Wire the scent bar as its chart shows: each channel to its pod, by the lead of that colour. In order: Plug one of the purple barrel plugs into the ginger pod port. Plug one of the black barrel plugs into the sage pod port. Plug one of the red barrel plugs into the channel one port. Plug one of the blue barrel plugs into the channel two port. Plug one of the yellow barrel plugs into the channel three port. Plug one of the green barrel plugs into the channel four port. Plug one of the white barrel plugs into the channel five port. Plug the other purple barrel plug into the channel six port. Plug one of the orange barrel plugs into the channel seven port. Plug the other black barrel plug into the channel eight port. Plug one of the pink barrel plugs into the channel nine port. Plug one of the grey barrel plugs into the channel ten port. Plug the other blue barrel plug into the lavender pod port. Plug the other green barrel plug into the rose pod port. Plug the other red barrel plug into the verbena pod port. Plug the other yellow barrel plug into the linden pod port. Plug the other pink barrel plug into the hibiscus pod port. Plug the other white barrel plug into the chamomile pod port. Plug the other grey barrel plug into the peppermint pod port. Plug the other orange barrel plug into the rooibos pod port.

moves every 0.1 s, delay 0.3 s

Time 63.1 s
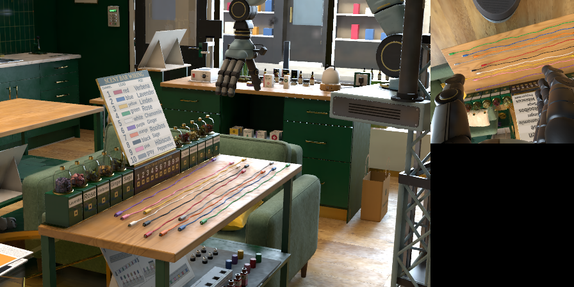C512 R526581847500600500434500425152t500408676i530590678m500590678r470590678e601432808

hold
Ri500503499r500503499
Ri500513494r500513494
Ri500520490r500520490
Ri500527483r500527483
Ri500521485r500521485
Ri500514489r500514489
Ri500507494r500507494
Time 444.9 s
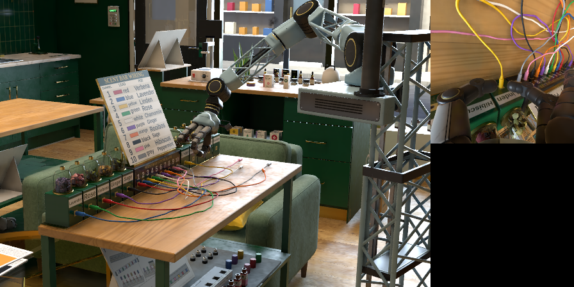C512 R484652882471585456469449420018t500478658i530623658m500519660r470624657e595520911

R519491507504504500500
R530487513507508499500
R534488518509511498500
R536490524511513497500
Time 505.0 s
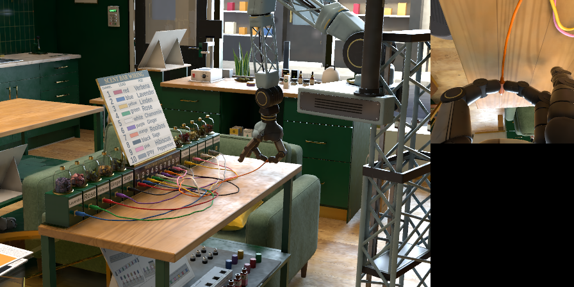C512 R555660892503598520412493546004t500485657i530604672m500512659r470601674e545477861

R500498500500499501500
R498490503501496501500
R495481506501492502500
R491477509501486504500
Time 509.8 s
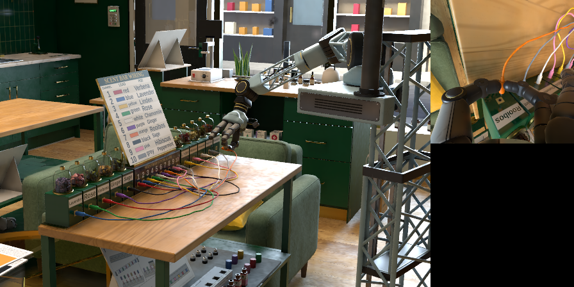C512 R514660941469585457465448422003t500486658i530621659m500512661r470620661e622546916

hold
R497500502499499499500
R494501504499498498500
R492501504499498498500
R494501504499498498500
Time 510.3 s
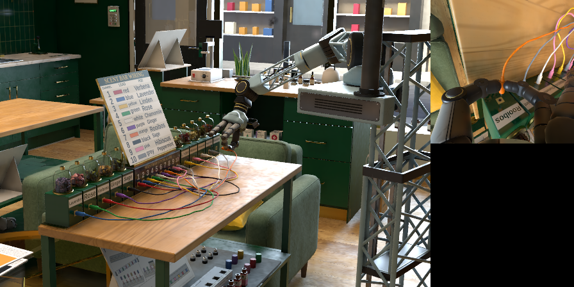C512 R514660941469585457465448422003t500486658i530625656m500512661r470627655e621547916

R496500503500499499500
R496500503
R496500502
R497500501
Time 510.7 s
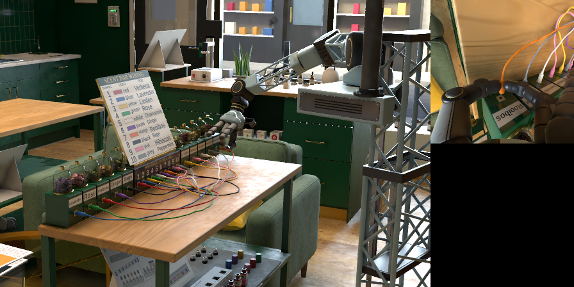C512 R512661943472585455465447422003t500486658i530625656m500512661r470627655e616548916

R497500501
R497500501
hold
hold
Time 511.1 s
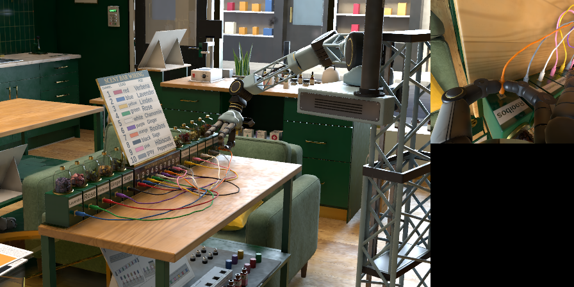C512 R510661944472585455465448422003t500486658i530625656m500512661r470627655e614549916

R499499501
hold
hold
Rt500503499i500498502m500494497r500497503
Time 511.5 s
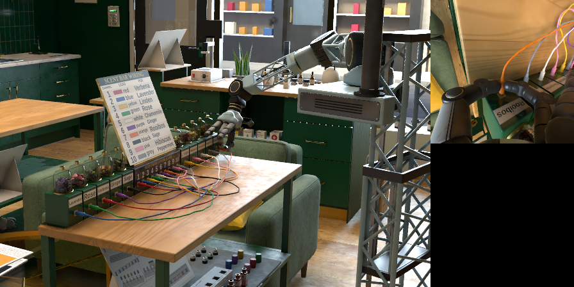C512 R510661944472585455465448422003t500486658i530625656m500512661r470627655e613549916

Rt500507497i500493506m500488494r500494506
Rt500511494i500493506m500482489r500491508
Rt500514491i500492506m500477485r500491507
Rt500516490i500492506m500475483r500492506
R499500501t500516489i500492506m500474481r500492506
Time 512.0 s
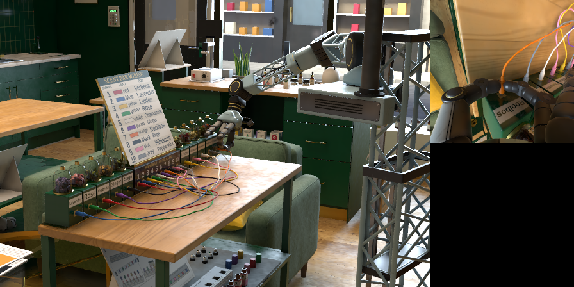C512 R510661944472585455465448422003t500485658i530623658m500512661r470624658e613549916

R499500501500499499500i500492505
R498500501i500492505r500492506
R497500502i500492505
R496500502i500492505
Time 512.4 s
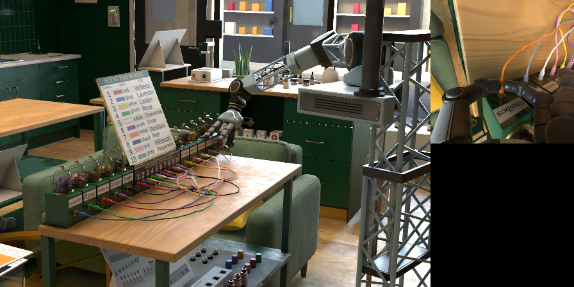C512 R510661944472585455466447422003t500486658i530612667m500512661r470619662e613549915

R494500503i500492504
R493500503
R492500504501500500500i500495502
R491500504
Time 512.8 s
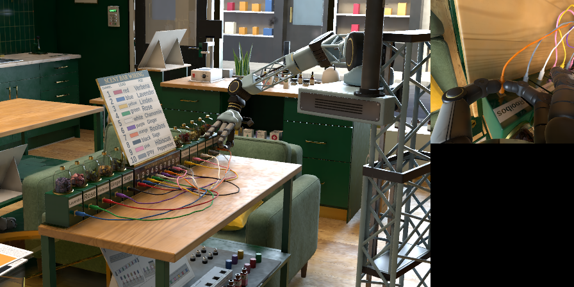C512 R510660944473585454466447422003t500486658i530602673m500512661r470618663e612550915

R489500505
R491500504
R491500504
hold
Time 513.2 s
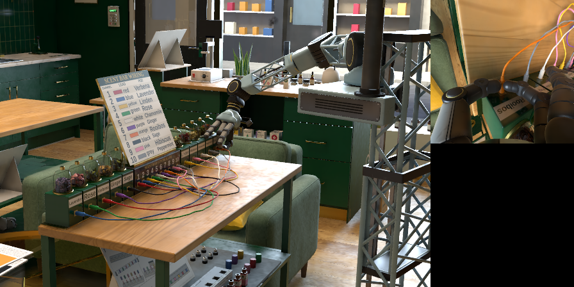C512 R508661945473584454467447422003t500486658i530596675m500512661r470618663e610551915

R495500502
R498500501
R500500500e501500501
R501500499
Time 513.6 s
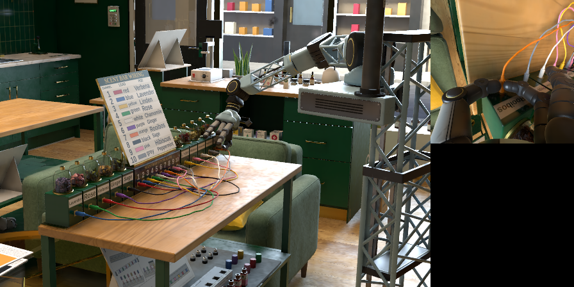C512 R508660945473584454467447422003t500486658i530596676m500512661r470618663e610551915

R499501500
R497501500
R495500501
R494500502
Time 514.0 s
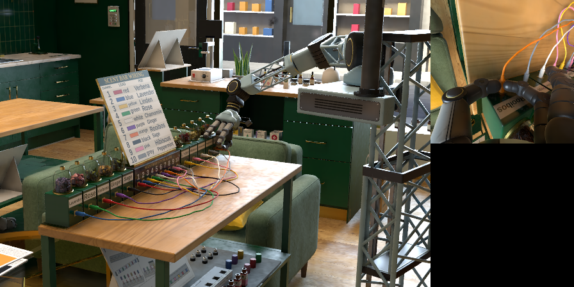C512 R508660945472584454467447422003t500486658i530596676m500512661r470617663e611551915

hold
R496500502
hold
hold
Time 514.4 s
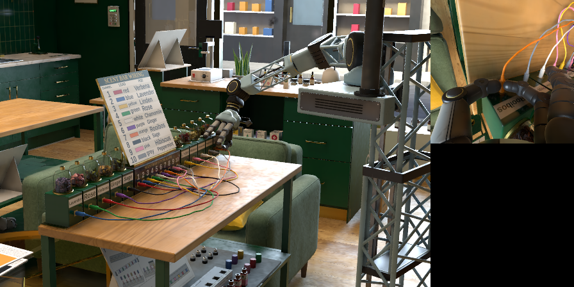C512 R508660945473584454467447422003t500486658i530596676m500512661r470617663e610552915

R497500501t500509495m500486492r500496503
R498500501t500501500m500499500r500500501
Rt500499500m500501500
R498501500
Rt500498500m500501500r500498502
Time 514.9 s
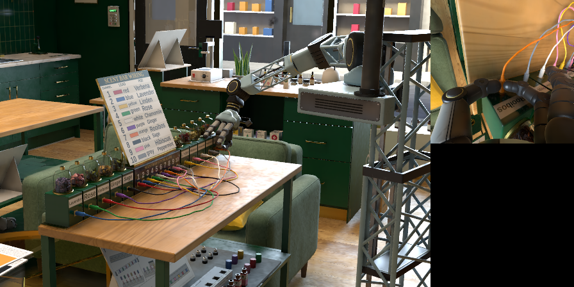C512 R508660945472584454467447422004t500486658i530596676m500512661r470618663e611551915

R498501500t500498500m500501500r500498502
R500497502t500494500i500502499m500505500r500498501
R503492503t500494500i500514492m500508499r500499501
R508488505t500496500i500520488m500506499r500501499
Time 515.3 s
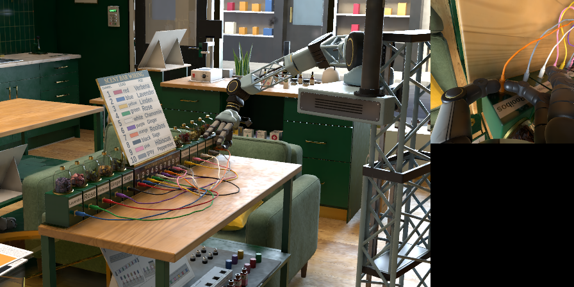C512 R508660945472585455468447421006t500484658i530596676m500514661r470618663e611551915

R511485506i500520488m500502499r500506495
R514484505i500515489r500510491
R514486504i500509493m500499500
R510491502r500508493
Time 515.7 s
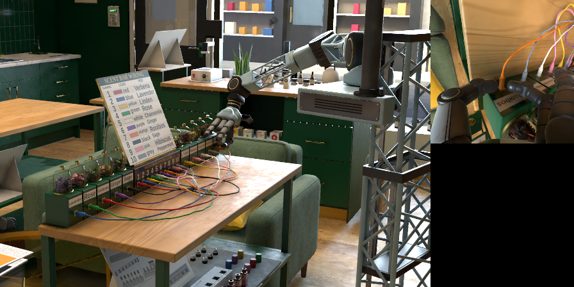C512 R510656947473585455467448422018t500479658i530615665m500520660r470616665e613548916

Ri500505496r500505496
Rr500505496
Rr500502498
hold
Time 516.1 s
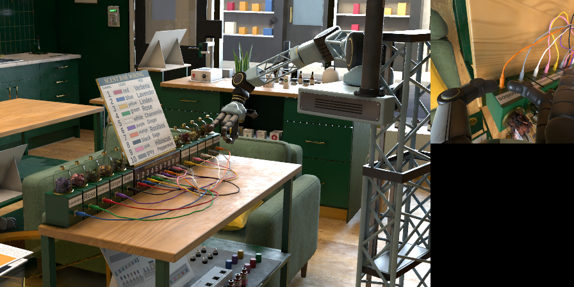C512 R514652948473585455466448422018t500479658i530623659m500519660r470623659e617544916

R502496496t500497500m500503500r500502498
R505488490501500500500t500493500m500507500
R508479482503500500500t500490500m500510500
R509472474505501500500t500489500m500511500e530461499
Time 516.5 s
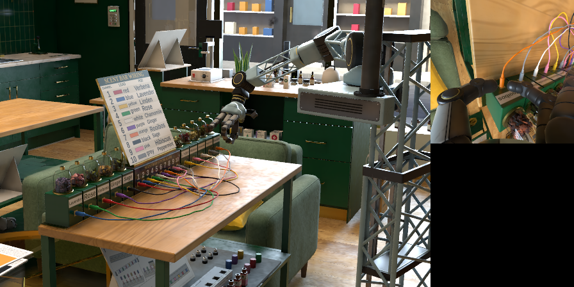C512 R514652947473585455466448422019t500478658i530625657m500520660r470622659e617544916

R508469465506501500500t500489501m500510501e530454497
R506467459507501500500e527449494
R504468454508501500500
R501470451509501500500
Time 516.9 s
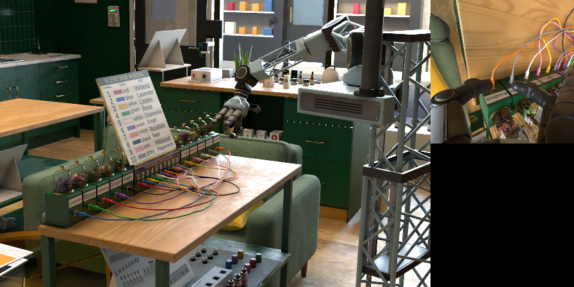C512 R517642938473588461465453419042t500467658i530625657m500532661r470623659e627529916

R498473450508501500500
R495476449508501500500
R493479448508501500500
R491480447508501501500e480447478
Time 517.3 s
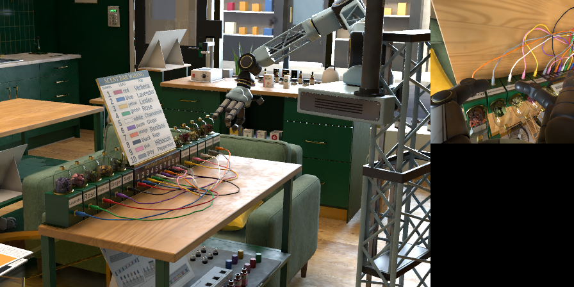C512 R518632922472592471464462415050t500462659i530625657m500535661r470623658e632512913

R490481447508501501500e473446474
R491483449508501500500e470450472
R491482450508501500500e472457473
R491483450508501500500e477467476
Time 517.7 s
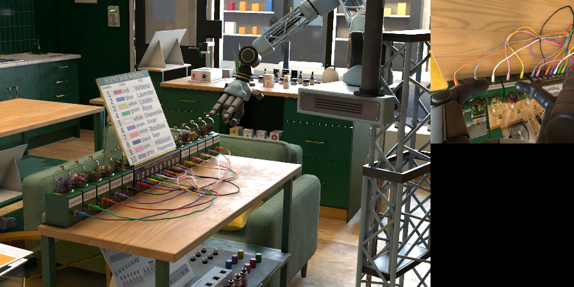C512 R515623898471594484462474411050t500462659i530625657m500535661r470623658e624483902

R491483450508501500500e474467474
R491484449508501500500e464461464
R490483449508501500500e456455453
R490482448508501500500e456458449
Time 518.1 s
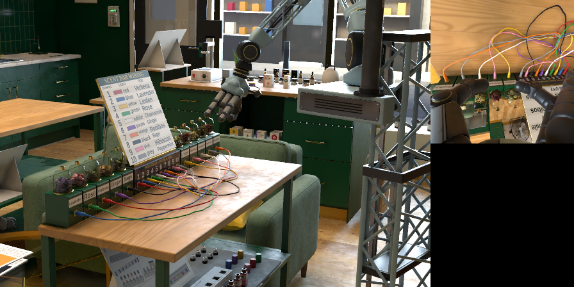C512 R512616879471596496461484409050t500462659i530625657m500535661r470623658e613467891

R491483449508502500500e463467454
R492485453507502500500e472478463
R492486459506501500500e478484470
R494489467e482485472
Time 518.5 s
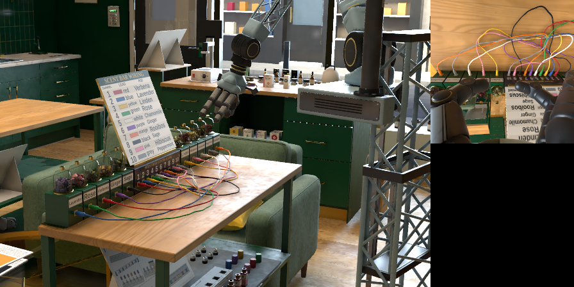C512 R508609858471595507459494409050t500462659i530625657m500535661r470623658e596450872

R496492475502500500500
R498496486
hold
hold
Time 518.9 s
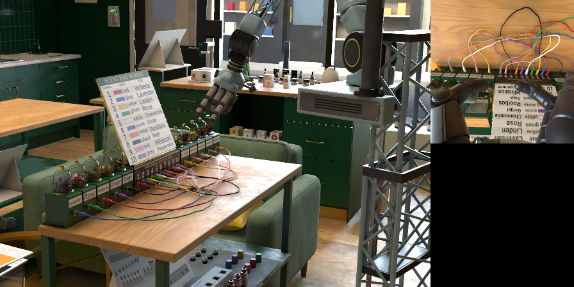C512 R506604844471595514458500409050t500462659i530625657m500535661r470623658e588444860

R500500501
hold
hold
hold
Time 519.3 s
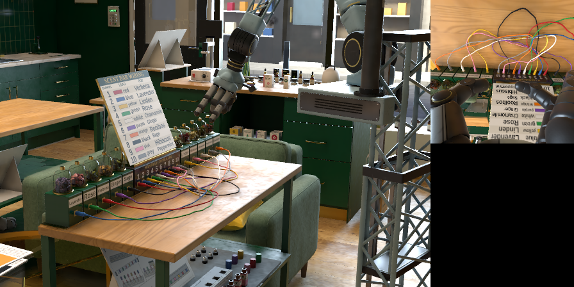C512 R505604843471595514458500409050t500462659i530625657m500535661r470623658e588444859

hold
hold
hold
hold
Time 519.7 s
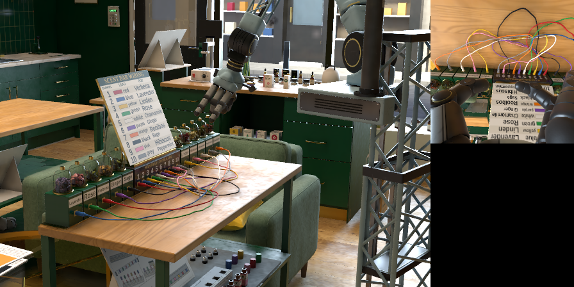C512 R505604843471595514458500409050t500462659i530625657m500535661r470623658e588444859

hold
hold
hold
hold
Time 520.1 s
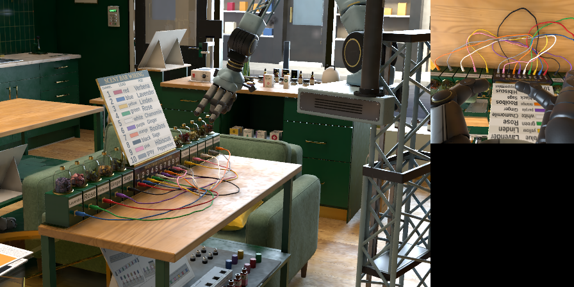C512 R505604843471595514458500409050t500462659i530625657m500535661r470623658e588444859

done
